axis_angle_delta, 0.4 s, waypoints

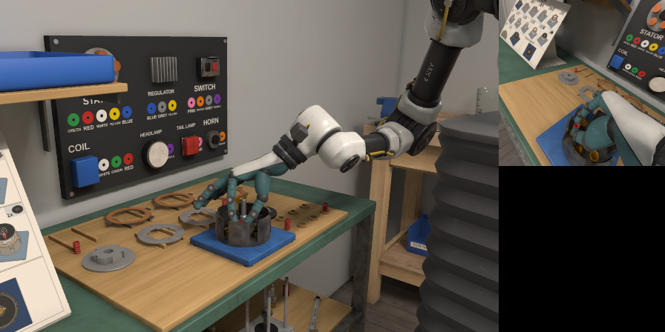R 375 -367 75, 34 14 -93, 64 -76 12, 49, tips 19 34 124, 22 57 126, 4 139 114, -16 134 108, -35 118 91. Base. Camera 834 285 405, -57 -78 -27, -81 59 1

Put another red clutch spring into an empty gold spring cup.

position: 0.0 0.0 -1.1; rotation: -0.94 -0.34 0.00 1.0; gripper: 3.4; thumb: 0.0 0.6 -0.2; index: -0.1 -0.5 -0.2; middle: 0.0 0.0 0.0; ring: 0.0 0.0 0.0; little: 0.0 0.0 0.0
base: 0.0 0.0 0.0
